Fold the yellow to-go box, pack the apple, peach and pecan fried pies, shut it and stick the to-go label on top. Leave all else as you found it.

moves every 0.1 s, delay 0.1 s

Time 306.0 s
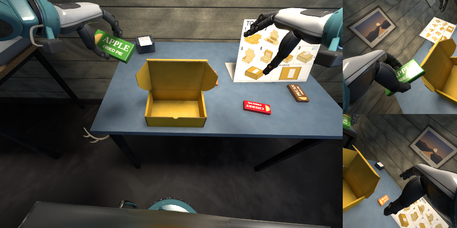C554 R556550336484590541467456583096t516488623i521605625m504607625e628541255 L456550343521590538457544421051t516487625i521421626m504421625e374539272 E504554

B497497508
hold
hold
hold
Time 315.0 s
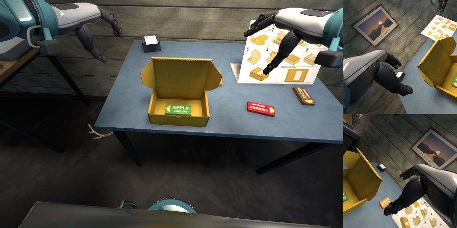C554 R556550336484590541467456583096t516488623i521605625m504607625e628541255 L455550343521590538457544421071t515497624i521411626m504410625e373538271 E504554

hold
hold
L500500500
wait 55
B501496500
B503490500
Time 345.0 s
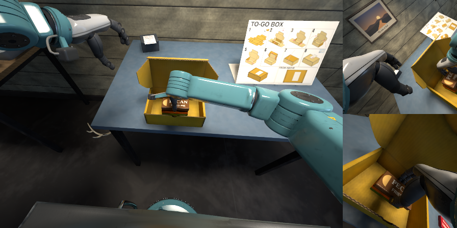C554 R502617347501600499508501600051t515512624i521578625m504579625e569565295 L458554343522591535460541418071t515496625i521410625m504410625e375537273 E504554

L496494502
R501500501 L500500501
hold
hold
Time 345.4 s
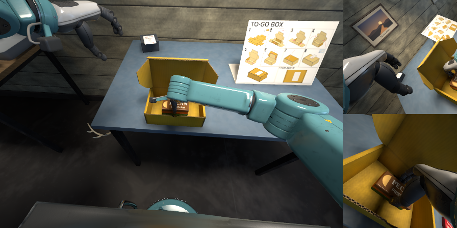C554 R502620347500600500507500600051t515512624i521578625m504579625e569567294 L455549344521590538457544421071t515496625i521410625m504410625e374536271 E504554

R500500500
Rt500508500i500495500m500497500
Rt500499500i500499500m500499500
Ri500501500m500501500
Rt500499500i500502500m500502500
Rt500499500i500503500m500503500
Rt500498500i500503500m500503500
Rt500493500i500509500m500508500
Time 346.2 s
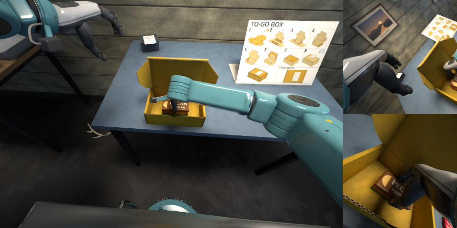C554 R503620347500600500507500600057t515509624i521581625m504581625e569567294 L455550344521590538457544421071t515496625i521410625m504410625e374536271 E504554

Rt500494500i500509500m500508500
hold
Rt500499500
hold
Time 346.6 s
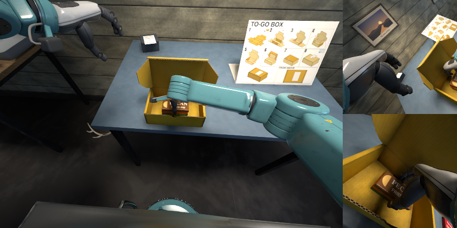C554 R503620347500600500507500600071t515504624i522590625m504589625e569567294 L455550344521590538457544421071t515496625i521410625m504410625e374536271 E504554

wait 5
R501486496503497500500
R502471492506494501500
R508461486507494501500e524483501
R515458481506494501500e530480499
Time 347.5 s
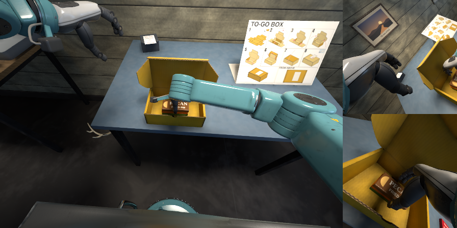C554 R503614346499600504503496600071t515504624i522590625m504589625e572565294 L455550344521590538457544421071t515496625i521410625m504410625e374536271 E504554

R523459478506493501500
R529463476506493501500
R533466474506494500500
R534466476506494500500
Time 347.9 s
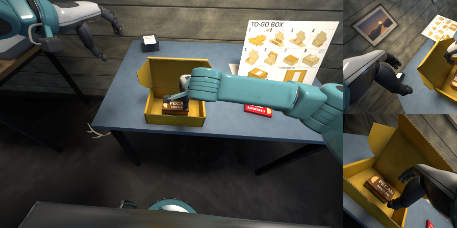C554 R512597337496599514494485599071t515504624i522590625m504590625e588558292 L455550344521590538457544421071t515496625i521410625m504410625e374536271 E504554

R535464482506494501500e543480479
R536463489506493501500
R537461499506493501500
R536461506506494500500
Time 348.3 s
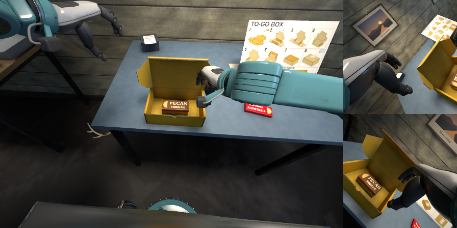C554 R526581330493597524485475596071t515504624i522590625m504590625e606550283 L455549344521590538457544421071t515496625i521410625m504410625e374536271 E504554

R535461509506494501500
R535462510507493501500
R536462510507493501500
R534463509507494501500e520484468
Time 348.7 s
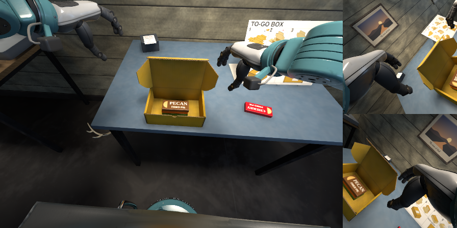C554 R541564333489594532476466591071t515504624i521590625m504590625e620543269 L455549344521590538457544421071t515496625i521410625m504410625e374536271 E504554

R530467508507494501500
R524474507506494501500
R515485504504496501500
hold
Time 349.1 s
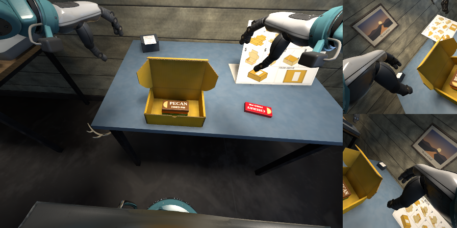C554 R554551337485590540468457585071t515504624i521590625m504590625e627538258 L455550344521590538457544421071t515496625i521410625m504410625e374536271 E504554

hold
hold
hold
hold
R500501500
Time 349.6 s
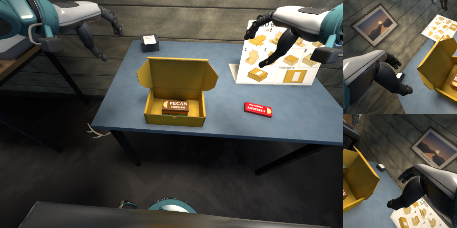C554 R555549338484590541467456584071t515504624i521590625m504590625e628538256 L455550344521590538457544421071t515496625i521410625m504410625e374536271 E504554

hold
R500501500
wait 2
R497503503500492500500t500503500i500497500m500497500 L502503503501508500500t500497500i500502500m500503500
R495505506501485500500t500509500i500492500m500492500 L504505506501516500500t500492500i500508500m500508500
R494507509501482501500t500512500i500488500m500488500 L505507508501519499500t500488500i500512500m500512500
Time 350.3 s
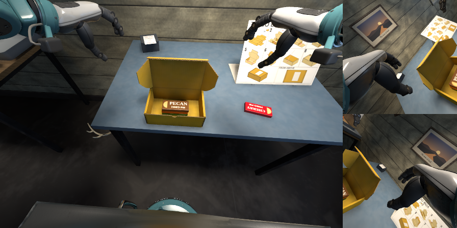C554 R555550338482590540464456582070t515504624i521589625m504589625e628539256 L456550345523590538453544423070t515496625i521411625m504411625e373537271 E504554

R493507510502482501500t500502500i500499500m500499500 L507507509502519498500t500499500i500502500m500503500
R491509512502481501500t500506500i500497500m500498500 L508509510502518498500t500496500i500502500m500501500
R490510513502481501500t500502500i500496500m500496500 L508509511502518499500t499500500i500502500m500502500
R489510514502482501500t500504500i500495500m500495500 L508510512502519499500t500496500i500505500m500505500
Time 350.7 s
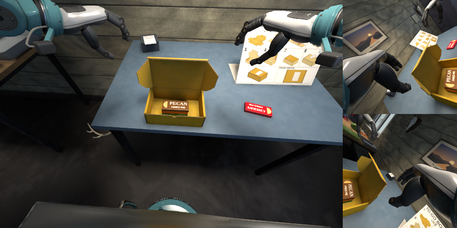C554 R551553342471589536444454568056t515512624i521583626m504582625e627541258 L459553348534589532435546440056t515489625i521418626m504418625e374539273 E504554

R489510513502482501500i500499500m500499500 L509510513502519499500t500496500i500505500
R489510513502481501500t500509499i499495499m500498499 L510510513502519499500i500502500m500501500
R489510514502481500500t500501500i500498500m500499500 L510510512502519499500t501490499i500506499m500503500
R489510514502482500500t500506499i500494499m500496499 L510510512502518499500t500499500i500501500m500501500
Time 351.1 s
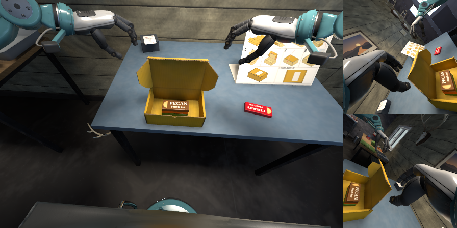C554 R546558347461587529428451550046t515517624i521578625m504578625e622546266 L463557353543587523422549461046t515485625i521423626m504423625e380544280 E504554

R489510513502482501500t500497500i500501500m500500501e478509526 L510510512502518500500e525508524
R490510512502481501500 L509510511502519500500m500499500e528505525
R490508512502481500500 L509508511502519499500i500499500
R490508512502482500500 L508508510501518499500
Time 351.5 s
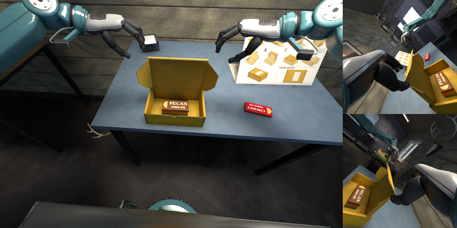C554 R541562352453586519418449527043t515518624i521575625m504577625e612550277 L467561358549586513415550485043t515483625i521424626m504424625e391548290 E504554

R491508511502482501500 L507508510501518499500
R492507510502482501500 L507507509502518500500
R493506510501483500500 L507507508502517500500
R493505508501490500500 L506505507501511500500
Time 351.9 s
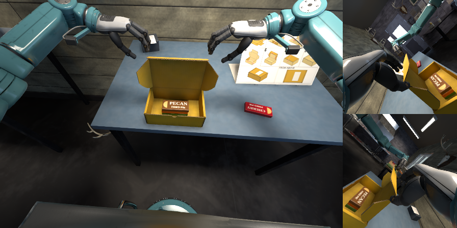C554 R537565357448585508415448502045t515517624i521576625m504577626e598551289 L471565361552585501415552509045t515483625i521424625m504423625e407548300 E504554

R494507506 L505506505
R497513502500500499500 L503512502
R498519500 L502520500
R498523499 L502523499
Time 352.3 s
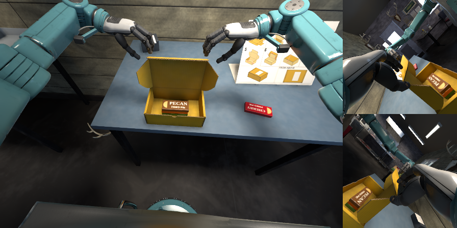C554 R534568359447585503415448494045t515517624i521576625m504577626e589549294 L473568363552585496417552518045t515483625i521424625m504423625e417547305 E504554

R496521498 L504521498
R493518497 L507517496
R489514498 L510513496
R486514499 L513513497
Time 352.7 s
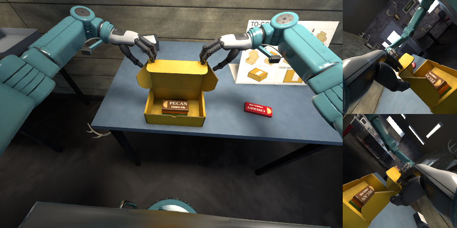C554 R533575358447584504416447494045t515517624i521577625m504577625e589554293 L474575362553585497417552518045t515483625i521424625m504423624e416552304 E504554

R484513501m500499501e497503501 L515512499e501504500
R484513502 L515511500m499500503e502502501
R486513502500500497500t500502500m500501501 L514511499500500502500t500498500e501504500
R489516495504499497500t500509500i500497500m500500502 L510515493504501502500t500494499i500502500m500499502e490510495
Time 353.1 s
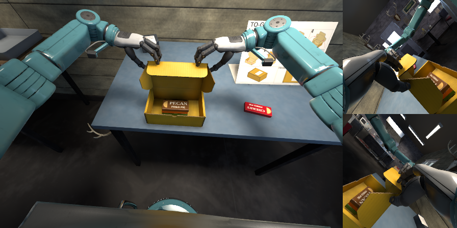C554 R528576358446584504416446494048t515514624i521576625m504577623e589555293 L479576361554584497417553518048t516487625i521424625m504423624e416553304 E504554

R492518487509498497500i500496500 L506517486509502501500t500488499i500504500m500500501e478514488
R493517481512498497500t500511499 L503516481513502501500e472515484
R494513479513498497500i500499500 L502512478514502500500m500501500e472513483
R495514479514497497500 L501513478514503500500
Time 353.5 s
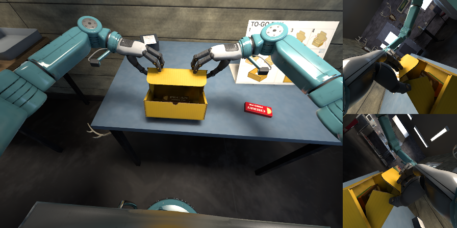C554 R526581353448585514415450486049t515512625i521574625m505579625e596560288 L481581356552585507417549526050t515489625i521426625m504422625e407558299 E504554

R495515480514497497500 L501514480514503501500
R495515481514498497500 L502514480515502501500
R495515480515498496500 L502515480515502500500
R495517480515498496500 L501516480515503500500
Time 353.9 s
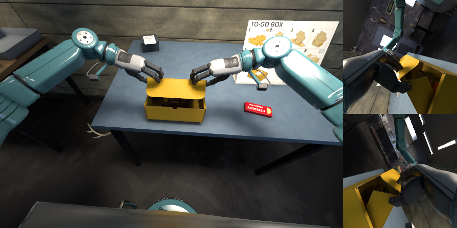C554 R525586344451582530413458473049t516512625i521574625m505579625e604565279 L480586348552582523417541538050t516489625i521426626m504422625e397562291 E504554

R495520481516497496500 L501519480516503501500
R496522482516497496500e513508482 L502521482517502501500t498487499
R496523483516498496500e512507482 L502522483517502501500e486507483
R496523485516498497500 L502522485516502501500
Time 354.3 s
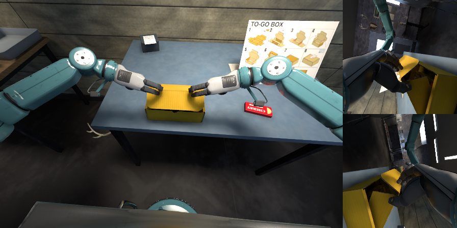C554 R525593337454575547412470462049t516512625i521574625m504578625e611569271 L480593340552575540418530549050t517490625i521426626m504422625e390567283 E504554

R496522488515498497500 L502521487515502501500
R496520490513499496500 L502519490514502501500
R497518492511499497500 L502517492512501501500
R497514494509499498500 L502514494509501501500
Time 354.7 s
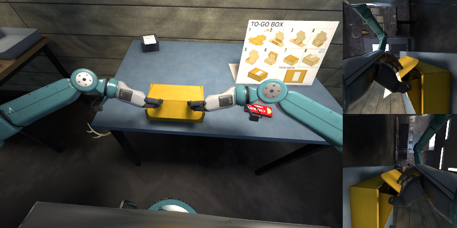C554 R524602333456566562412483456049t516512625i521574625m504578625e614572264 L479602336552566555419517556050t517490625i521427625m504422625e385570276 E504554

R497509497505499498500i500499500m500499500 L502508497506501501500
R497496501497500500500 L503496501498501500500
R498485505490500502500 L503484504490500499500t496487499
R498479507487501503500 L503479507486499499500
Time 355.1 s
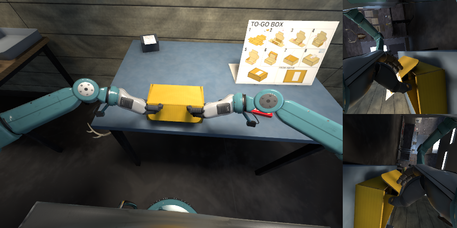C554 R524604332457563565412487454049t516512625i521573625m504578625e614574263 L479604335552562559419512558050t517490625i521427625m504422625e385571274 E504554

R499480508487501503500 L503479508486499499500t497490499
R502482506490500503500t499508500i500502500m500499500 L499482506490500499500t500497500i500501500
R506484502493501502500t499503500i500506500m500502500 L494484503493499500500t501501500i500499500m500499500
R510482496494505499500t500498500i500508500m500504500e510483498 L490482498495496502500t501502500i500499500m500498500e490483499
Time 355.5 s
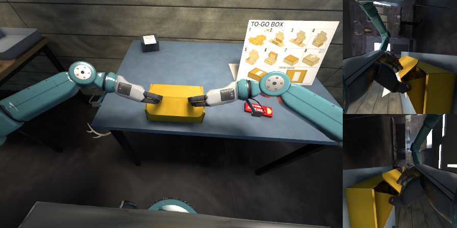C554 R525597334455571554412476458049t516513624i521574625m504579625e613571267 L479597337552571547419524553050t516490625i521426626m504422625e387568279 E504554

R511478492495509496500t500496500i500507500 L488477494496492504500t501503500i500498500m500497500
R506470493496510495500 L493470494496489505500t500504500i500497500m500497500
R500467496496510496500 L499467495497490505500t500501500i500493500m500497500
R499477498497507498500 L501478498498494504500t499498500i500493500
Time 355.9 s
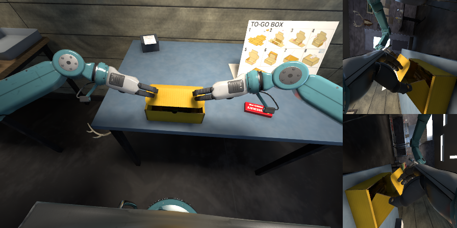C554 R529588332464577553408477469056t515512625i521582625m504583625e617563267 L475587336544576548413523543055t517492625i521424626m504419625e382560278 E504554

R500492499 L500492499
R500499500500500500500 Lt499497500
hold
hold
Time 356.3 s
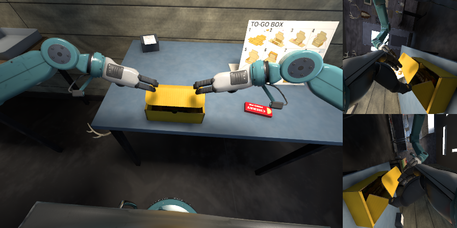C554 R529582332468578553405478476057t515511625i521583625m504583625e618559267 L475582335538579548410521538057t516490625i521418626m504417625e381556279 E504554

hold
R496498500496506501500t500501500i500499500m500499500 L491502505493496497500t499506500i500494500m500494500
R492496501492512502500 L481505509487492495500t499511500i500488500m500488500
R489493501490515503500 L475507511484491494500t500516500i500484500m500484500
R488493501490516503500m500499500 L473507512484491494500t500517498i500486500m500482500
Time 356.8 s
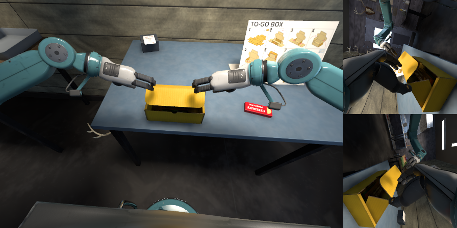C554 R527581332472581551404476485056t515512625i521582625m504582625e618558268 L471583337539581543409527530067t515494625i521412626m504412625e380557277 E504554

R487493501490516503500 L473506513484490494500t500512498i500491499m500487500
R486493501490515503500 L473506513484490494500t500507498i500493498
R485492502490515503500e489494515 L472506513484490494500i500496499
R485492503490516502500 L473506513484491494500
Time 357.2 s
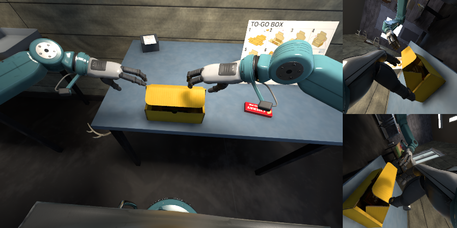C554 R522578332479587544405472511055t515512625i521582625m504581625e615556273 L460586341542586529409541509096t515511623i521397625m504394625e379558274 E504554

R484491504490516503500 L474505513484491494500e499498500
R484492504490516503500 L475506514484490495500
R484494505490515503500 L478508516484490495500
R484494505491515503500 L484510519484491494500
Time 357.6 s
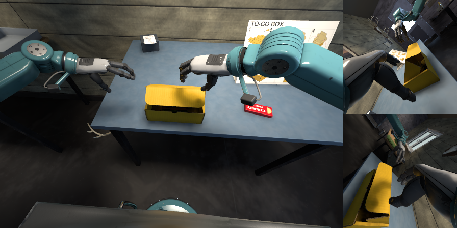C554 R516575333485593535411472537055t515512625i521582625m504581625e608554280 L448588346547587514414548486096t515512623i521394624m504394625e378558274 E504554

R484495506491516503500 L491512522484491494500
R485495507490516503500 L496514523484490495500
R485496508490515503500 L499516523484490495500
R485497508491515503500 L501516523484490494500
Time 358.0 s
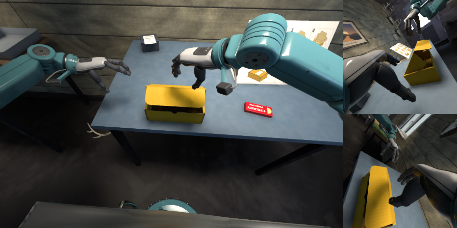C554 R509573335488596524424476560055t515512625i521582625m504581625e599554287 L444593355553585500422550462096t515512623i521394624m504394625e384561280 E504554

R485499509491515502500 L502516523484490494500
R485499510490515502500 L502515523484490495500
R485500510490515503500 L503516523485491495500
R486500509491516503500 L505517522485491495500
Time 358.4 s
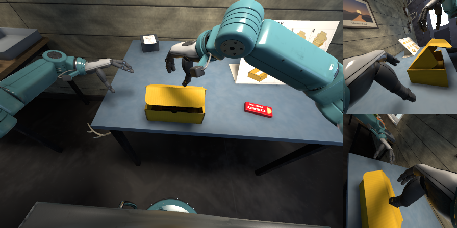C554 R502572338489599512440483578055t515512625i521582625m504581625e589552293 L444599364562578488433544440096t515512623i521394624m504394625e394564288 E504554

R486501509491516503500 L510520516484490495500
R486502508491515503500 L515524509484490495500
R486503507490515502500 L518526502484490494500
R487504506490515502500 L521525497484490494500
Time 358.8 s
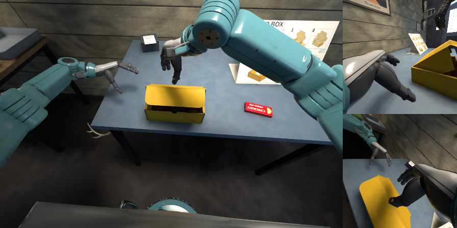C554 R496572342486599501460493592055t515512625i521582625m504581625e578551297 L449607370570568480446533423096t515512623i521394624m504394625e407566295 E504554

R488504505491515503500e480495505 L523523494486491495500
R489504504491516503500 L524521493488492496500
R491505503491516503500 L525518492493495497500
R492506502491515502500 L525515492e504515492
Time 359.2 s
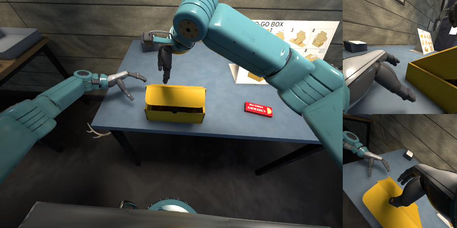C554 R491574344481598490482507598055t515512625i521582625m504581625e569549299 L459617368578558476459519411096t515512623i521394624m504394625e408573292 E504554

R493505502490515502500 L523510492500500500500e503512493
R493506502491514503500 L521507492
R496514503495509502500 L518505493
R499522503 L515503494
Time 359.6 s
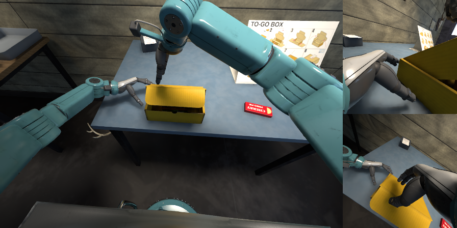C554 R487576344475595481504521598055t515512625i521582625m504581625e562550300 L469622365579557476460518410096t515512623i521394624m504394625e409579289 E504554

R500525500503500500500 L509501497
R500523497506500499500t500502500i500498500m500499500
R500516495508500499500t500504500i500497500 L501500499
R500509496509500499500t500502500i500498500
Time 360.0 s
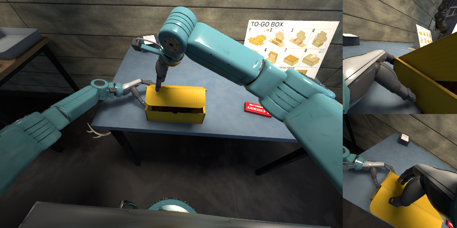C554 R487586344474595484507518598054t515512625i521581625m504581625e563555299 L473622364579557476460518410096t515512623i521394624m504394625e409580288 E504554

R499505497510500499500m500499500
R500504497510500499500t500501500i500499500m500497500
R500505497510500499500t500504500i500498500m500499500
R500506498511500499500t500510499i500494500m500498500
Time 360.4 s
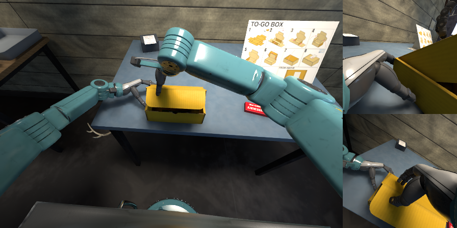C554 R487589343475597498507504600051t515514625i521579625m504580625e566559298 L473622364579556476460518410096t515512623i521394624m504394625e409580288 E504554

R500506498511500499500t500508499i500496500 Li501501500
R500506498511500499500i500497500e506504498
R500506500511500500500e505503498
R500506500510500500500t499500500i500501500m500498500
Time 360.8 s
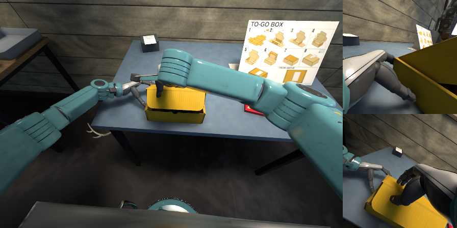C554 R487591343476596513507488599043t515518624i521575625m504578625e568561297 L473622363579556476460518410096t515512623i521395624m504394625e409580288 E504554

R501506499510500499500
R501507500511500499500t500499500i500499500m500498500
R501508500514500500500t500503500m500499500
R501509500517500500500t500509500i500495500m500499500
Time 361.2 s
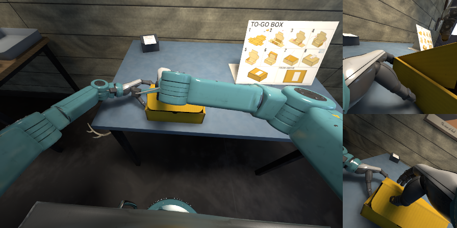C554 R487593343477593528506473596046t515515624i521575625m504576625e569563296 L473623364579556476460518410096t515512623i521394624m504394625e409580288 E504554

R501509499515500500500
R500509499511500500500t500509499
R500511497509500500500 Li501503500
R500514496510500500500t500501500i500503500m500499500e502510496 Li501504501
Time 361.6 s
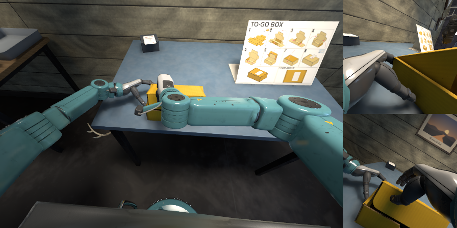C554 R487595342476586546506454589039t515519624i521571625m504575625e571568294 L473623364579556476460517410096t515512623i521393623m504394625e409580289 E504554

R501517495512499501500e502512495 Li501506502
R500518494512499501500t499496501i500506500m500502500 Li500507502
R499513493504501499500t499492500i500508500m500506500 Li500508503
R497508493496502497500t499496500i500504500m500503500 Li500509502
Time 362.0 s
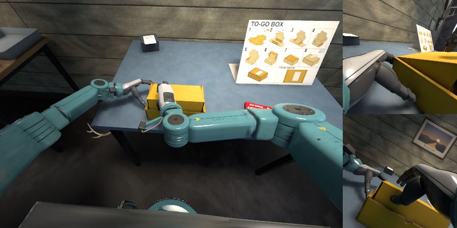C554 R487600339474577558505441581041t515518624i521574625m504575625e571573291 L473622364579556476461517410096t515512623i521396624m504394625e408580288 E504554

R497508493490502498500t500492500i500507500m500506500 Li500508502
R498510491487501500500t500498500i500502500m500502500 Li500506501
R500512492487500500500t500495500i500507500m500507500 Li500507502
R500514493488500500500t500499500i500502500m500502500
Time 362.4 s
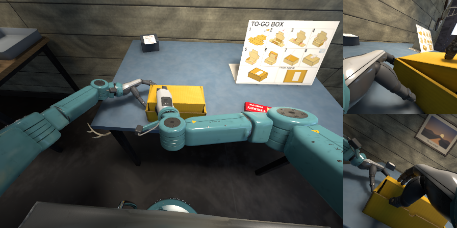C554 R486605336477584549506451587056t515511624i521581625m504582625e569575291 L473622363579557476460518410096t515512623i521404626m504394625e408580288 E504554

R500515495489500501500t500496500i500505500m500504500e500501499 Li500504501
R500513497492500501500m500503500e500500499 Li500502500
R500511498496500500500 Li500499499
R500509499 Li500498499
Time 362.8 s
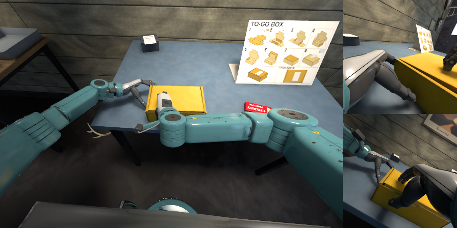C554 R486611333476590536506465593064t515508624i521586625m504587625e569576290 L473622363579557476460518410096t515512623i521407627m504394625e408580288 E504554

R500507500 Li499499500
R500503500m499499500 Li499499500
Rm499499501 Li500493499
Rm499498501 Li501490498
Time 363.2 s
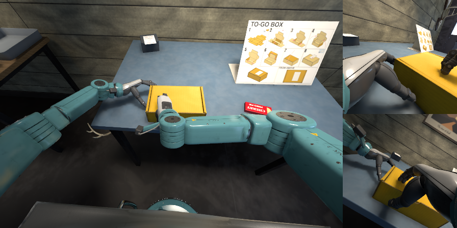C554 R486613333476590535506465593066t515507624i521587625m505589625e569577290 L473623363579557476460518410096t515512623i520405627m504394625e409580288 E504554

hold
Rm499497501 Li500496499
hold
R500501501m499496501 L498500501
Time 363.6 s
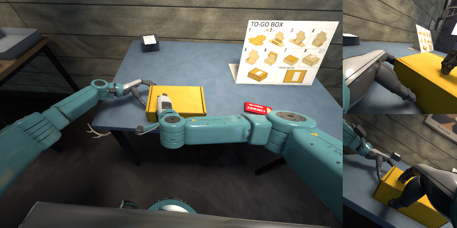C554 R486613332476590536506465593066t515507624i521587625m504589625e569577290 L473622363579557476460518410096t515512623i521395625m504394625e409580288 E504554

R502488501499498499500m500496500 L485495505504499504500
R505471501500496498500m500496500e508483508 L471488509508497509500
R513457501502495497500m500499500e516475510 L462477509510496512500
R522453501502495497500m500501500e525472507 L461467506511496512500
